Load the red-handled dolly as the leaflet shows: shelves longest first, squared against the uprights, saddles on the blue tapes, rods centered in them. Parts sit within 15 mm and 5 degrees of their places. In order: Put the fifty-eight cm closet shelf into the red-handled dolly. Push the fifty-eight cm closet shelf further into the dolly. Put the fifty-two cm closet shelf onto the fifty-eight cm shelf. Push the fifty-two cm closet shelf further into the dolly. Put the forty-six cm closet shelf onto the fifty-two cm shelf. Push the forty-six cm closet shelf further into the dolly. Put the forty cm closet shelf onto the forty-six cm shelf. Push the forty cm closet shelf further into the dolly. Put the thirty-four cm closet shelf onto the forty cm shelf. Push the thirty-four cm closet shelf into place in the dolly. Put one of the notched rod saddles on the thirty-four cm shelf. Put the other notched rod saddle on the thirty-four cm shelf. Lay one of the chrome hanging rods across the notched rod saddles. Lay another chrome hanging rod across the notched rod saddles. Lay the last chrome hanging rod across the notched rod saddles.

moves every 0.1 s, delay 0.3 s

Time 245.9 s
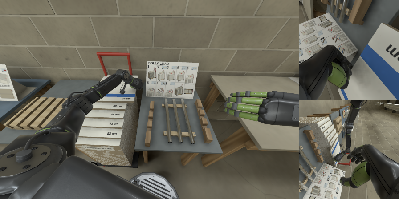C546 R568560304481563575402483490056t515511624i521583625m503582626r488582622l472584610e629548206 L471630414482580558403475505000t521456580i517451625m506457575r490460566l477461560e419581325 E521546

L484499504
L484499503i500502499
L484499503e494495499
L484499503
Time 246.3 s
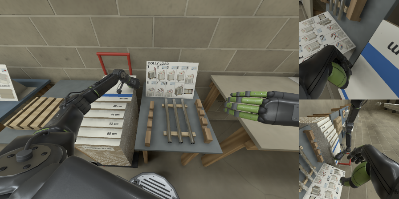C546 R568560305481563575402483490056t515511624i521583625m503582626r488582622l472584610e629548206 L466630415482580558403475505000t521456580i517451625m506457575r490460566l477461560e417580325 E521546

L486499503
L492498502
L498495500
L505487498
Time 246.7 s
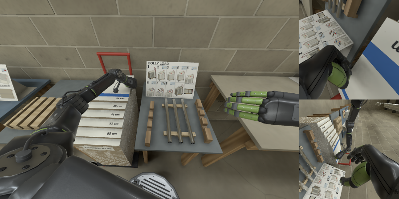C546 R568560305481563575402483490056t515511624i521583625m503582626r488582622l472584610e629548206 L460630416482580558403475505000t521456580i517453624m506457575r490460566l477461560e415579325 E521546

L511478497
L512467496
L510458497
L506461498
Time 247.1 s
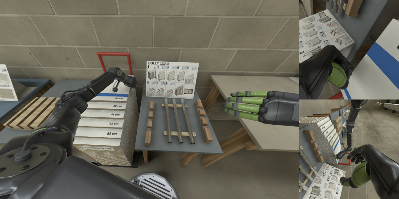C546 R568560304481563575402483490056t515511624i521583625m503582626r488582622l472584610e629548206 L462626416482579558403475504000t521456580i518455624m506457575r490460566l477461560e415578325 E521546

L505471498
L502484498
L500494499
hold
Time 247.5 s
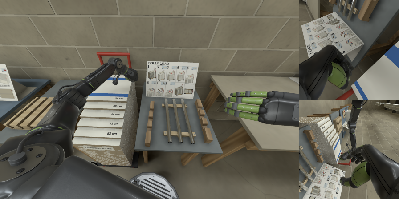C546 R568560304481563575402483490056t515511624i521583625m503582626r488582622l472584610e629548206 L466610415482579558403474504000t521456580i518455624m506457575r490460566l477461560e415572327 E521546

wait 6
L499499499t500499502i499495502
Lt499501517i498481505m500499511r500501505l501500501
Lt497518538i498465505m499488532r499500524l501503514
Lt495547541i501452501m498460547r498473550l499490539
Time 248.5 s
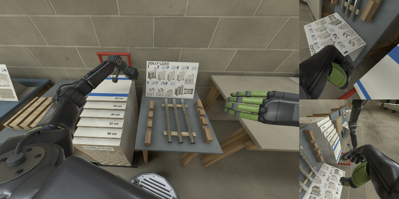C546 R568560304481563575402483490056t515511624i521583625m503582626r488582622l472584610e629548206 L466608415482579558403475505000t521456580i518454624m506457575r490460566l477461560e415572327 E521546

Lt496551526i504462498m498441538r498446550l494458547
Lt498539507i505474496m499449518r498436529l493437529
Lt499518498i504487497m500473503r500463508l495445505
Lt499507498m500490499r500483498l500476496
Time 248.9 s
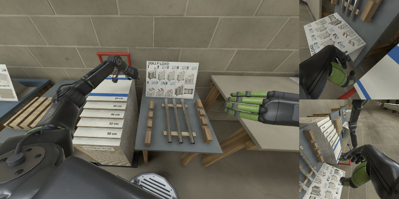C546 R568560304481563575402483490056t515511624i521583625m503582626r488582622l472584610e629548206 L465608415482579558403475505064t516494625i517407627m504423623r488438615l476452599e415572327 E521546

Lr500492499l501491496
Ll500495497
L503498497t500485501i500512501m500512500r500511499l500507503
L508497494500498499500t500483501r500511500l500508504
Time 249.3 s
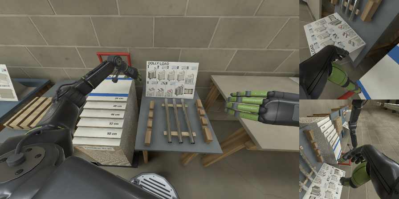C546 R568560304481563575402483490056t515511624i521583625m503582626r488582622l472584610e629548206 L466608415482579558403475505096t515511623i521396625m504394625r488397622l472400605e415572327 E521546

L516495489501495497500t500484501i500512500m500512500r500510499l500506503
L526493484501491495500t500488500i500509499m500512500r500511500l500508503
L536490478501489494500i500510500m500512500r500512500l500511502
L543489474501487492500t500493500i500501500m500501500r500507500l500505501
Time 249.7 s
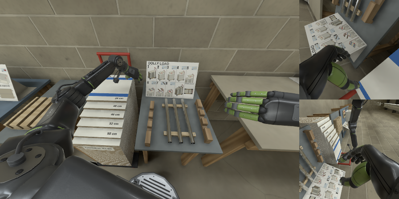C546 R568560304481563575402483490056t515511624i521583625m503582626r488582622l472584610e629548206 L468608413481580558403476502076t515497624i521407626m504405625r488405622l472405607e415572327 E521546

L546488472501486491500t501483499i500506500m500502500r500504500l500503500
L546488472501485492500t500497500i500502500m500502500r500503500l500501499e516505505
L543489474501486492500t501489499i500509500m500507500l500502500e518504506
L539489477501487492500t500505500i500501500m500501500e522506506
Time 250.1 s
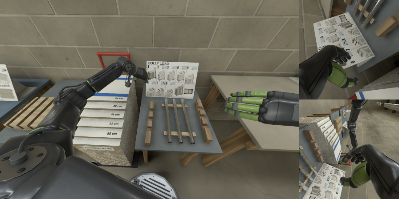C546 R568560304481563575402483490056t515511624i521583625m503582626r488582622l472584610e629548206 L487603402480581555402488482056t515485624i521415626m504413625r488416622l472414609e417575327 E521546

L530492481500490494500t500507500m500502500
L520494487500494496500
L510497492500496498500
hold
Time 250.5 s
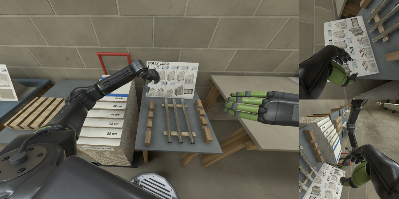C546 R568560305481563575402483490056t515511624i521583625m503582626r488582622l472584610e629548206 L503599392478582552407498464049t516482624i521420626m504417625r488418622l472416609e425578329 E521546

L500499499
hold
hold
hold
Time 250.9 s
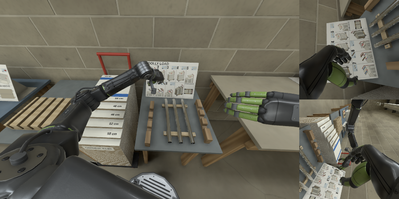C546 R568560304481563575402483490056t515511624i521583625m503582626r488582622l472584610e629548206 L507599391478583551408500461054t515487624i521419625m504419625r488418622l472416609e428578330 E521546

hold
L498498500
hold
L498499500
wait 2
L499499499 B500500499
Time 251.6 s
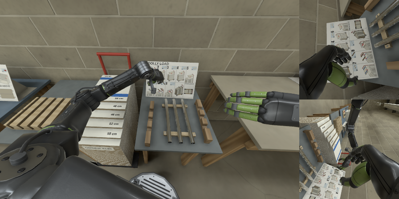C546 R568560304481563575402483490056t515511624i521583625m503582626r488582622l472584610e629548206 L506599391478583551408500461054t515487624i521419625m504419625r488418622l472416609e428578330 E521546

B499501493
B497503482
B494505469
B492507456
B491509446
